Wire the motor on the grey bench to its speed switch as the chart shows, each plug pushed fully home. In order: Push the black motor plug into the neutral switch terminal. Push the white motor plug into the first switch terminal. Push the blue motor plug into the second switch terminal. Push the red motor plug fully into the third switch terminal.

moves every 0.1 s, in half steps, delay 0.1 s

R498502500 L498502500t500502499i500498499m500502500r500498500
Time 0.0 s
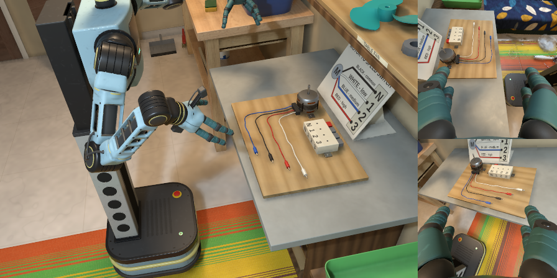C541 R483667462557564551553519417112t519434631i519566631m481566631r481434631e401688453 L510657597507567426401495486112t519566631i519434631m481434631r481566631e438652655

Lt500513494i500487494m500504500r500496500
Lt500523487i500481490m500516504r500484504
Lt500523485i500481489m500521505r500479505
Li500483488m500521504r500479504
Lm500521502r500479502
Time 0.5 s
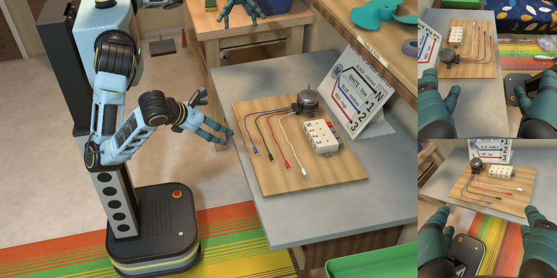C541 R483668462557564551553519417112t519434631i519566631m481566631r481434631e401688453 L510657596507567426401495486112t519590617i519414621m481452635r481548635e438652655

Lm500521500r500479500
Lm500521499r500479499
Lm500520498r500480498
Lm500518496r500482496
Lm500514496r500486496
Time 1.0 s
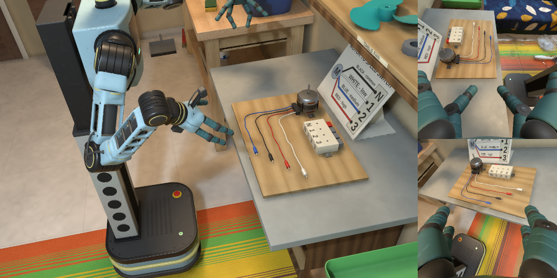C541 R483668462557564551553519417112t519434631i519566631m481566631r481434631e401688453 L510657596507567426401495486112t519592615i519408615m481480634r481520634e438652655

hold
hold
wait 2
L496502499
L494502499
hold
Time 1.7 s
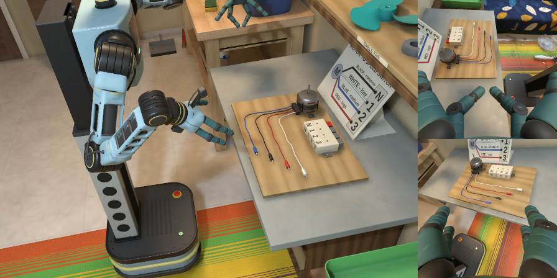C541 R483668462557564551553519417112t519434631i519566631m481566631r481434631e401688453 L510657596507567426401495486112t519592615i519408615m481489631r481511631e438652655

hold
hold
R498504500 L498502502
R498514500e505510493 L498512502e504508499
R498530500e505526493 L498530500e504526499
R498548502e505542495 L498548500e502542498
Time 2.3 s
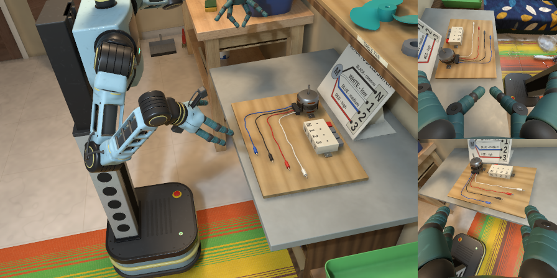C541 R483669462557564551553519417112t519434631i519566631m481566631r481434631e401690453 L510658597507567426401495486112t519592615i519408615m481489631r481511631e438654655

R498556502e505548497 L498556500e502548500
R498554500e505550495 L498554500e502548500
R498542500e510542489 L498540500e504540499
L498522500
hold
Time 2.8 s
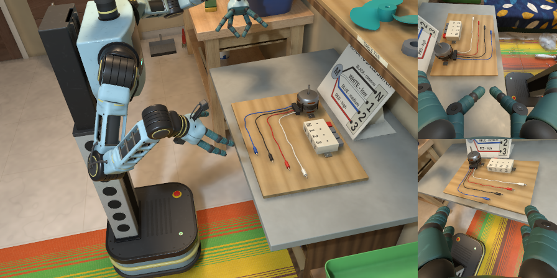C541 R483679462557564551553519417112t519434631i519566631m481566631r481434631e401700453 L510669597507567426401495486112t519592615i519408615m481489631r481511631e438664655

hold
hold
L496504499
L498514498500496500500
L501530492500490500500e492520497
L502548486498482500500e482538496
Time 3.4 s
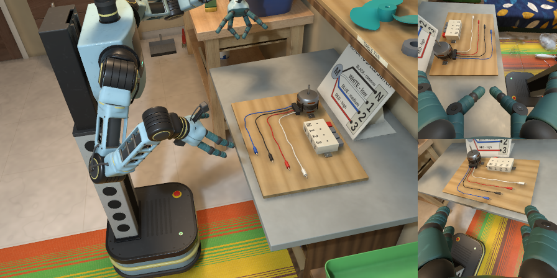C541 R483680462557564551553519417112t519434631i519566631m481566631r481434631e401700453 L510670596508567427401495485112t519592615i519408615m481489631r481511631e437665655

L501564482498472500500e471554494
L499576482496464499500e457564492
L496580483494458497500e441570490
L491580489491454495500e427572488
L487574494489450490500e415570488
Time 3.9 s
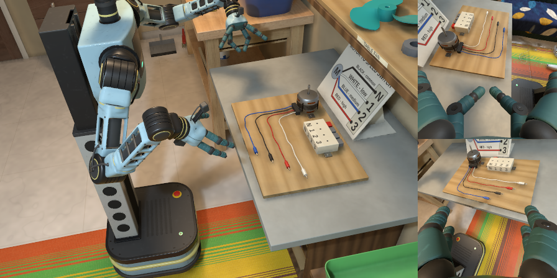C541 R483679462557564551553519417112t519434631i519566631m481566631r481434631e401700453 L511685592526565429408495461112t519592615i519408615m481489631r481511631e427679653

L479562503489448488500e403564486
L474546511488448486500e397554486
L469532518488450484500e395540485
L467520522490454484500e399528486
L466510524492460485500
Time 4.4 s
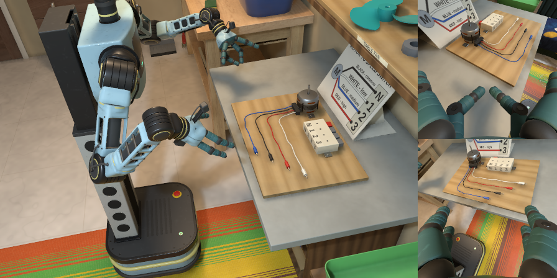C541 R483680462557564551553519417112t519434631i519566631m481566631r481434631e401700453 L507696594558555440429497429112t519592615i519408615m481489631r481511631e404691650

L467502522494468487500
L473498518495476489500
L480496511497484492500e460498496
hold
hold
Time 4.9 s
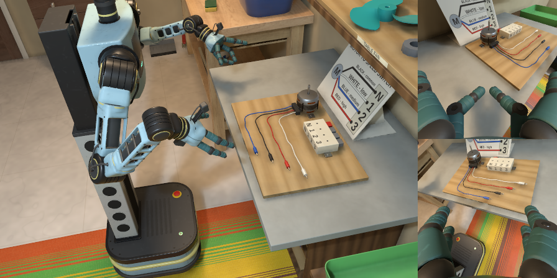C541 R483680462557564551553519417112t519434631i519566631m481566631r481434631e401700453 L502695599574547452446500416112t519592615i519408615m481489631r481511631e390692648

L498502502
hold
hold
hold
B501497498
B504489492
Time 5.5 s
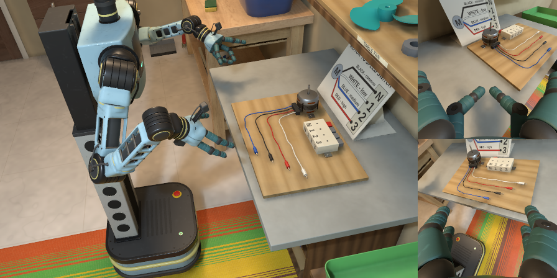C541 R483679462557564551553519417112t519434631i519566631m481566631r481434631e401700452 L501695599574547452446500416112t519592615i519408615m481489631r481511631e391692647

B508478484
R501506492 B512466476
B516455470
B519447464
B520441460
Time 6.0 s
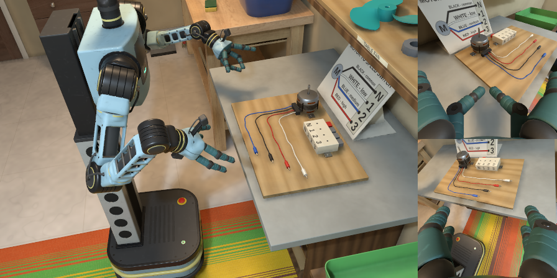C541 R484679440561564546546519413112t519434631i519566631m481566631r481434631e402700434 L513695575570547446439500420112t519592615i519408615m481489631r481511631e410692629

B520438458
B520438458
B520441459
B518446462
B516453467
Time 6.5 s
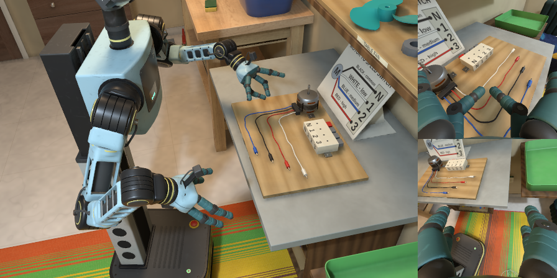C541 R481680395568564537532519407112t519434631i519566631m481566631r481434631e400700403 L531695525561547436428500431112t519592615i519408615m481489631r481511631e436692595

B513462474
B510473482
B505486490
hold
hold
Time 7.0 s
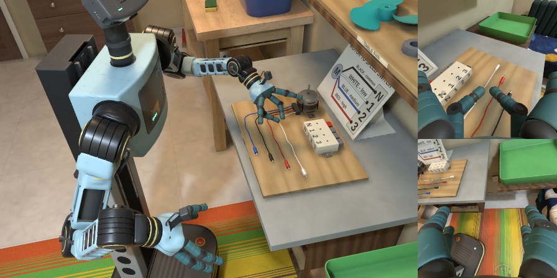C541 R478680375570564532526520405112t519434631i519566631m481566631r481434631e397700392 L537695500557547432423500436112t519592615i519408615m481489631r481511631e445692581

hold
hold
hold
hold
hold
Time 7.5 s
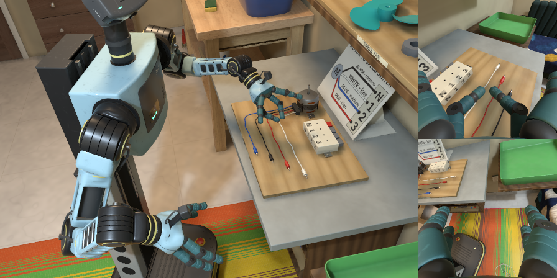C541 R478680376570564532525519405112t519434631i519566631m481566631r481434631e397700392 L537695501557547432423500436112t519592615i519408615m481489631r481511631e445692581

L498502502
hold
hold
hold
L494510497500506500500
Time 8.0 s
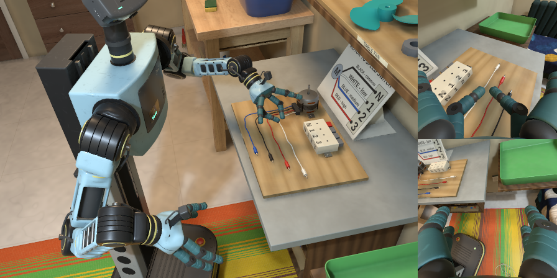C541 R478680376570564532525519405112t519434631i519566631m481566631r481434631e397700392 L537695501557547432423500436112t519592615i519408615m481489631r481511631e445692581

L491520495500514500500
L485532490500524500500
L480540487500530500500
L478546483500536500500
L476550483500538500500
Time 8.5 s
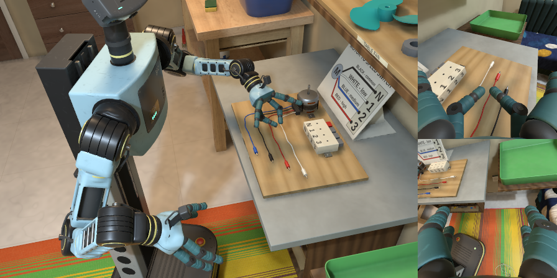C541 R478680376570564532525519405112t519434631i519566631m481566631r481434631e397700392 L534701499546547425415500448112t519592615i519408615m481489631r481511631e447690583

L476552483498540500500
L476554483498538500500
L476554483500536500500
L478554485500532500500
L483544490500524500500
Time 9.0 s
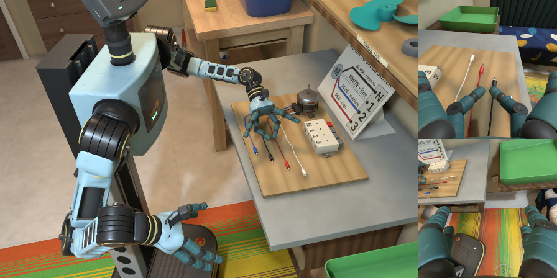C541 R478680376570564532525519405112t519434631i519566631m481566631r481434631e397700392 L528713494523546414403500475112t519592615i519408615m481489631r481511631e451691581

L489530492500516500500
L494516497
hold
L498504500
hold
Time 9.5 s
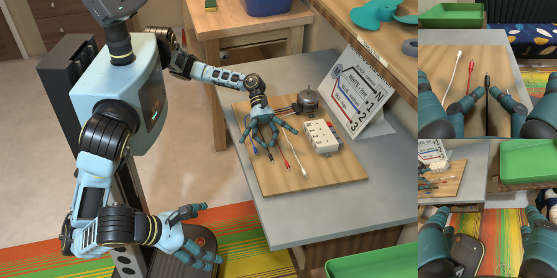C541 R478680376570564532525519405112t519434631i519566631m481566631r481434631e397700392 L526718493514546412401500484112t519592615i519408615m481489631r481511631e452693579

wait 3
L501514492
L502526484
L502532482
L502530486
L502520488
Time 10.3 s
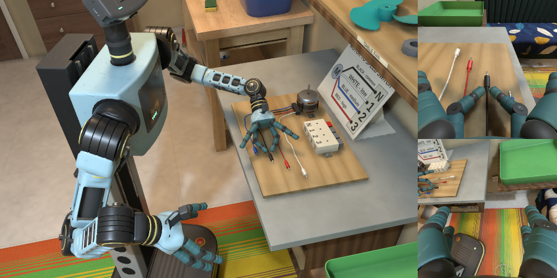C541 R478680376570564532525519405112t519434631i519566631m481566631r481434631e397700392 L527722490514546412401500484112t519592615i519408615m481489631r481511631e453695576

L502512488
hold
L499504496
hold
hold
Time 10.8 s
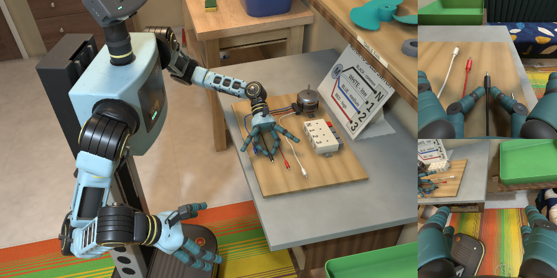C541 R478679376570564532525519405112t519434631i519566631m481566631r481434631e397700392 L527723489515546413401500484112t519592615i519408615m481489631r481511631e453695575

hold
Lm500509497r500491497
Lm500513495r500487495
Lr500488495
Lm500510496r500490496
Lm499510496
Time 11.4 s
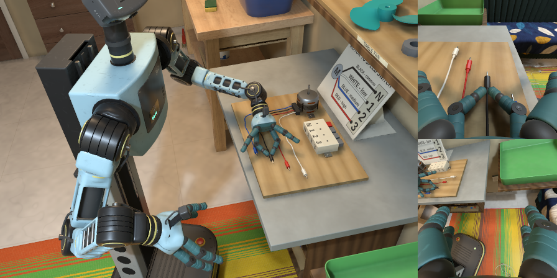C541 R478680376570564532525519405112t519434631i519566631m481566631r481434631e397700392 L527723488515546412401500484112t519592615i519408615m481491631r481508630e453695575

Lm499510496
Lm499510496
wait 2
L500492500504502501500
L502480500508504501500
L506470501518510502500
L508468501526514504500
L512470502532516502500
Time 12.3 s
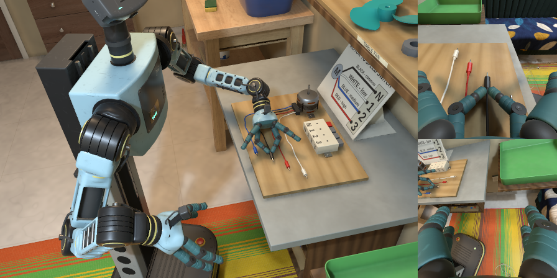C541 R478680376570564532525519405112t519434631i519566631m481566631r481434631e397700392 L528719488510554416401500489112t519592615i519408615m481491631r481508631e459693577

L516474504534518503500
L517474506534518501500
L517476506532516500500
L515482506526512500500
L509488505518508501500
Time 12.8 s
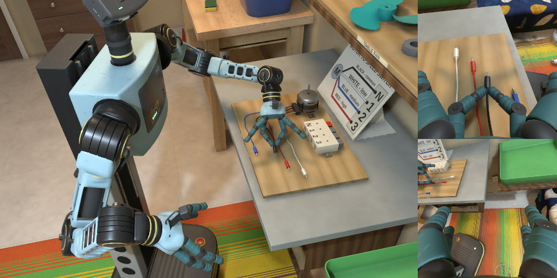C541 R478680376570564532525519405112t519434631i519566631m481566631r481434631e397700392 L532714490500573432400501501112t519592615i519408615m481491631r481508631e473687574

L505492505
L502498502504502501500
hold
hold
hold
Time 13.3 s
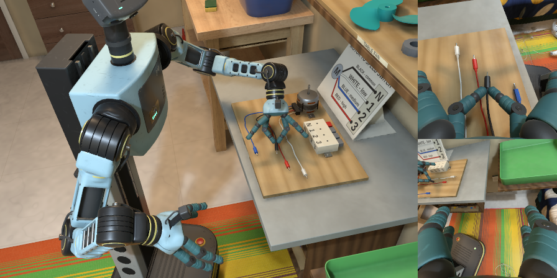C541 R478680376570564532525519405112t519434631i519566631m481566631r481434631e397700392 L532713490498576435400500503112t519592615i519408615m481491631r481508631e475686573

L504496503506504499500
L511490506516508498500
L523484511527514498500
L530480514535516497500
L538478519539518495500
L540476520539518495500
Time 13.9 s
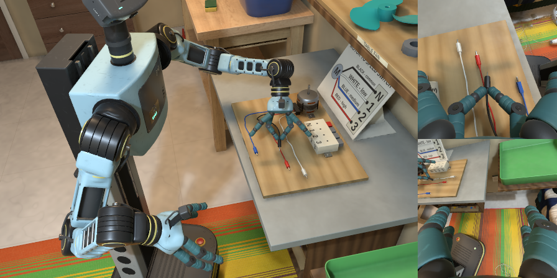C541 R478680376570564532525519405112t519434631i519566631m481566631r481434631e397700392 L537710492494586449401500511112t519592615i519408615m481491631r481508631e485682568

L543478522539520493500
L545480524540520491500
L547482527542520490500
L547484527540518489500e549444466
L547488527540518487500e544438472
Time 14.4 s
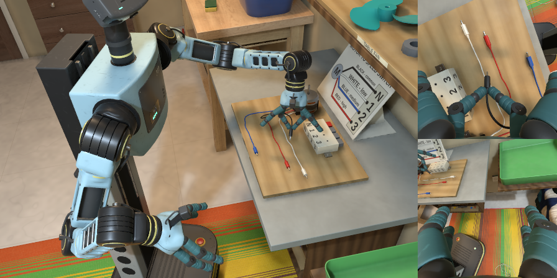C541 R478680376570564532525519405112t519434631i519566631m481566631r481434631e397700392 L546706498493597475403500525112t519592615i519408615m481491631r481508631e495674561

L546490529540520485500e538438475
L544494528538520485500e532442476
L542496530539520483500e527446480
L541500528537520483500e523450481
L538504530537520481500e519456482
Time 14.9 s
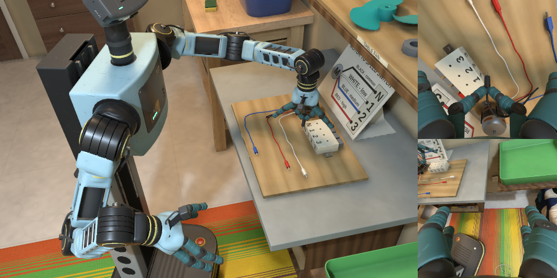C541 R478680376570564532525519405112t519434631i519566631m481566631r481434631e397700392 L558704505503600508409500541112t519592615i519408615m481491631r481508631e504660555

L537508527535518481500e512466486
L533512527535518479500e508480487
L527516524533520478500
L521520521531520480500
L516522518525514483500e502488498
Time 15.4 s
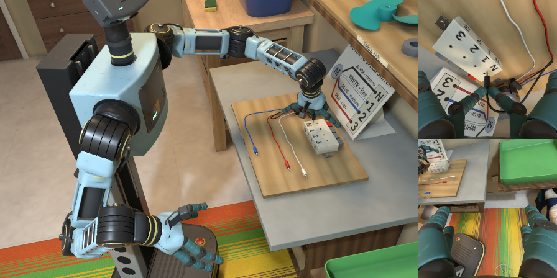C541 R478680376570564532525519405112t519434631i519566631m481566631r481434631e397700392 L565706511519593531415500552112t519592615i519408615m481492631r481508631e506656552

L510520516516508488500e505488497
L507514511e502484502
L501508506502502498500e502492500
hold
L498502502
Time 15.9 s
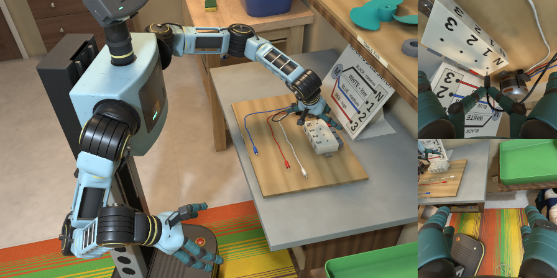C541 R478680376570564532525519405112t519434631i519566631m481566631r481434631e397700392 L568709514529587540419500558112t519592615i519408615m481492631r481508631e506655552

hold
hold
L500506502498500502500
L500510500495498505500
L500512500
L498514500
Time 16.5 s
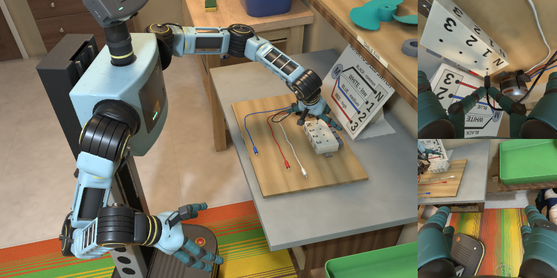C541 R478680376570564532525519405112t519434631i519566631m481566631r481434631e397701392 L569710514527588539419499558112t519592615i519408615m481492631r481508631e506655552

L498514502
L498514502
hold
hold
hold
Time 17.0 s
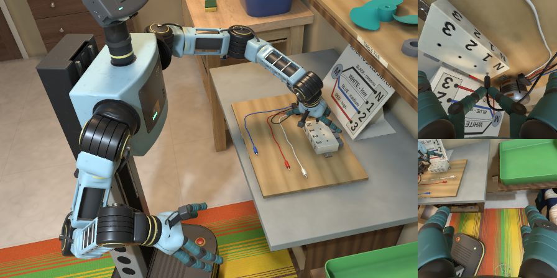C541 R478680376570564532525519405112t519434631i519566631m481566631r481434631e397700392 L568712514526589538418499558112t519592615i519408615m481492631r481508631e506656551

L500510502
L500516502
L498522502
L500524502
L500524502
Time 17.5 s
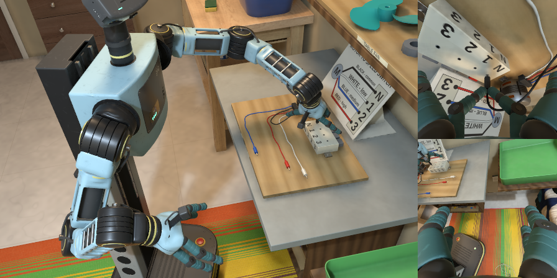C541 R478680376570564532525519405112t519434631i519566631m481566631r481434631e397700392 L568714514526588539418499558112t519592615i519408615m481492630r481508630e506656551

L499524504
hold
hold
L499508504
L500502502
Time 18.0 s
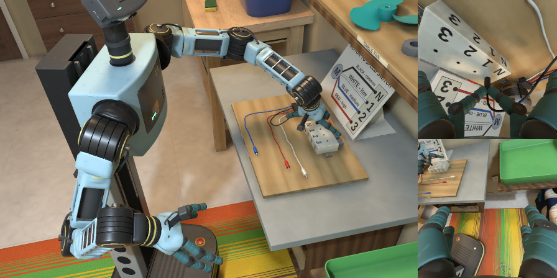C541 R478680376570564532525519405112t519434631i519566631m481566631r481434631e397700392 L568715514527588539418499558112t519592615i519408615m481492630r481508630e506657551

L500498502
L500496502
hold
L498498502
hold
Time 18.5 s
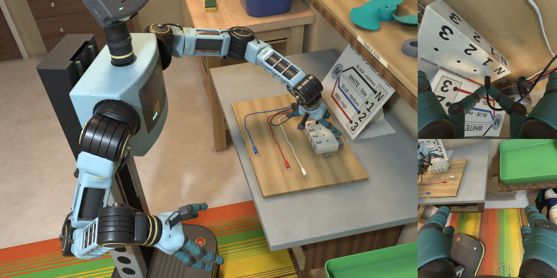C541 R478680376570564532525519405112t519434631i519566631m481566631r481434631e397701392 L569715514526589538418499558112t519592615i519408615m481492630r481508631e506657551

hold
Lm500495500r500503500
Lm500492500r500505500
Lm500491499r500506500
Lm500495500r500504500
Lm500501500r500500501
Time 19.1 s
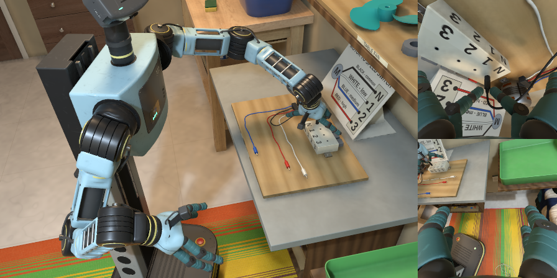C541 R478680376570564532525519405112t519434631i519566631m481566631r481434631e397700392 L569714514526589538418499558112t519592615i519408615m481485630r481513631e506657551

Lm500504501r500498500
hold
Lm500503501r500498500
hold
Lm500501500
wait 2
L488490486
L480478471498500502500
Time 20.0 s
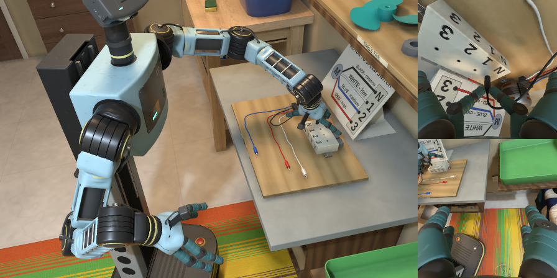C541 R478680376570564532525519405112t519434631i519566631m481566631r481434631e397701392 L569714514526589538418499558112t519592615i519408615m481489631r481511631e506657551

L475472460489494509500
L478474458478486515500
L479478461469480520500
L481482463465480521500
L483486463463480519500
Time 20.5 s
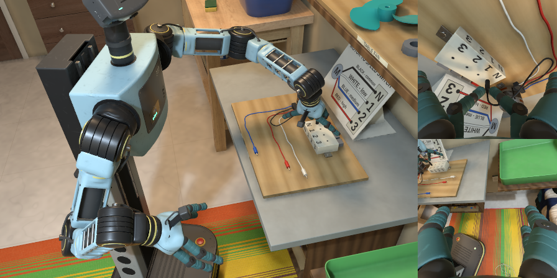C541 R478680376570564532525519405112t519434631i519566631m481566631r481434631e397701392 L563709505515595528414499551112t519592615i519408615m481489631r481511631e507655549

L483488463463480519500
L483490463461478517500
L481494461461478517500
L481496461462480515500
L483498463460480515500
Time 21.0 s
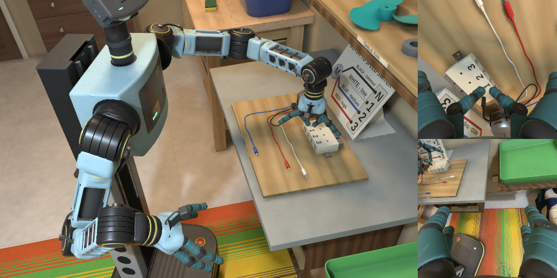C541 R478680376570564532525519405112t519434631i519566631m481566631r481434631e397701392 L560706496500600503408499538112t519592615i519408615m481489631r481511631e506657549

L483502465460480513500
L483504465460480511500
L483506465458480508500
L484508468458478508500
L484512470458478508500
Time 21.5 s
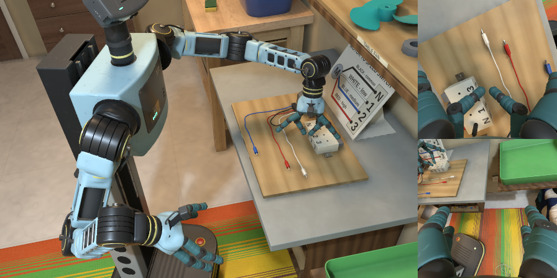C541 R478680376570564532525519405112t519434631i519566631m481566631r481434631e397701392 L556706486493595469402500522112t519592615i519408615m481489631r481511631e503663555

L484514471459480506500
L486518472457480504500
L485518476457480502500
L487520478457480502500e460548529
L489522480458480500500
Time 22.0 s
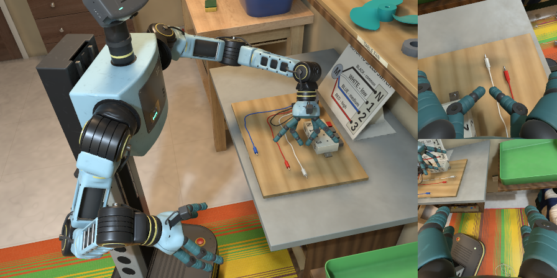C541 R478680376570564532526519405112t519434631i519566631m481566631r481434631e397700392 L553709479496580441400500506112t519592615i519408615m481489631r481511631e496672562

L488526482456480500500
L488528486456478498500
L489530490458480496500
L491530493460480494500
L495530495468484496500
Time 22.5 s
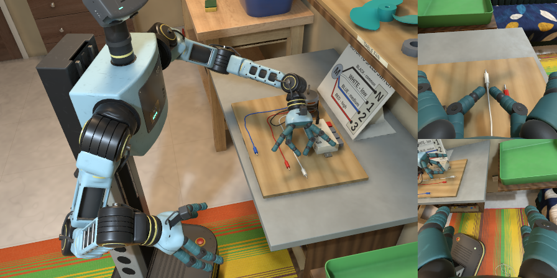C541 R478680376570564532525519405112t519434631i519566631m481566631r481434631e397700392 L551714474508557418400500491112t519592615i519408615m481489631r481511631e485683567

L497526495478488497500
L498518498
hold
hold
hold
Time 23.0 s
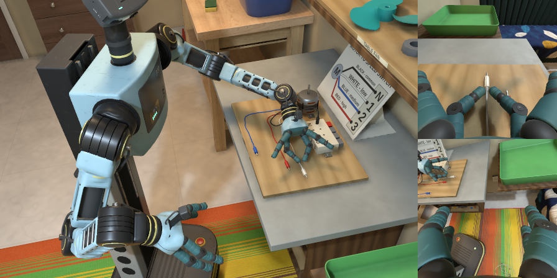C541 R478680376570564532525519405112t519434631i519566631m481566631r481434631e397700392 L551717473514546413401500484112t519592615i519408615m481489631r481511631e481687567

L501514494498500500500
L502528486498498498500
L502534484
L502530486
L502520488
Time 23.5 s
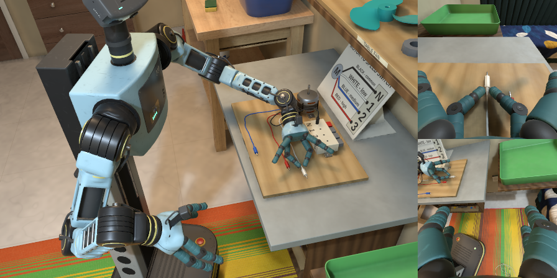C541 R478680376570564532525519405112t519434631i519566631m481566631r481434631e397700392 L551722471515546412401500483112t519592615i519408615m481489631r481511631e481689563

L502512488
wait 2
Lr500501500
Lr500502501
Lm500500501
Lm500508497r500493497
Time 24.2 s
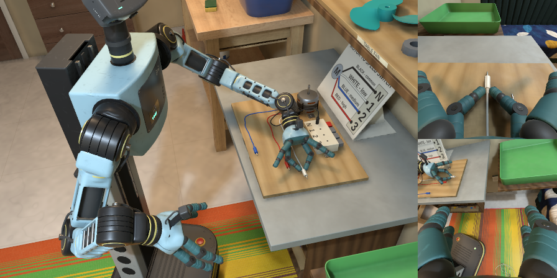C541 R478680376570564532525519405112t519434631i519566631m481566631r481434631e397700392 L552723469515546412401500483112t519592615i519408615m481489631r481511631e482689562

Lm500512495r500488496
Lr500489496
Lm500509496
Lr499491497
Lr499492497
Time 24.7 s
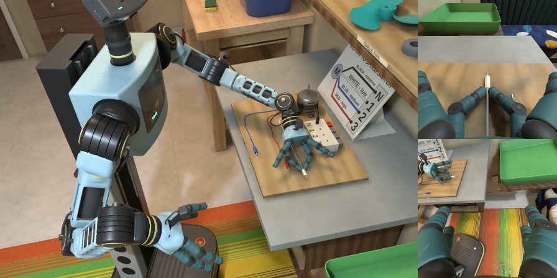C541 R478680376570564532525519405112t519434631i519566631m481566631r481434631e397700392 L552723469515546412401500483112t519592615i519408615m481491630r481509631e482689562

Lr499492497
hold
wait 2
L500492500504502501500
L500480500508504501500
L502470500518510502500
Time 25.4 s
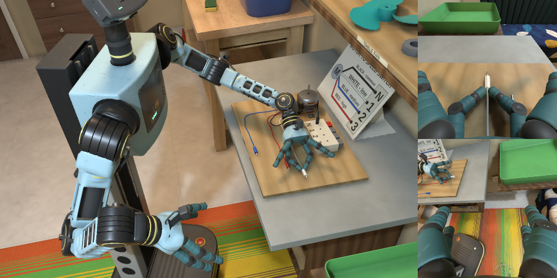C541 R478680376570564532525519405112t519434631i519566631m481566631r481434631e397700392 L552722469514548413401500484112t519592615i519408615m481492630r481509631e483688562

L504468503526514504500
L505470507532516504500
L507472509534518503500
L509474511534518501500
L509476511532516500500
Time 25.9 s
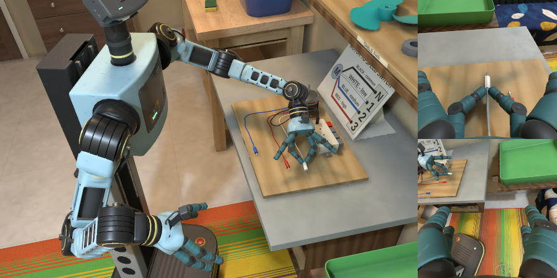C541 R478680376570564532525519405112t519434631i519566631m481566631r481434631e397700392 L553716471503566425400501496112t519592615i519408615m481492630r481509631e492680560

L507480511526512502500
L503486508520510501500
L501492506
hold
hold
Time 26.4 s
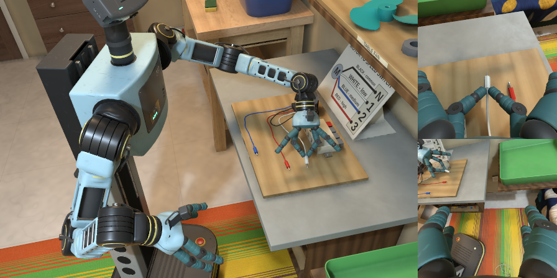C541 R478680376570564532525519405112t519434631i519566631m481566631r481434631e397700392 L554713472498576435400500503112t519592615i519408615m481492630r481509631e496675558

hold
L501496504508504499500
L505490511516508498500
L510484518529512498500
L513480524535516499500
L516478529541518498500
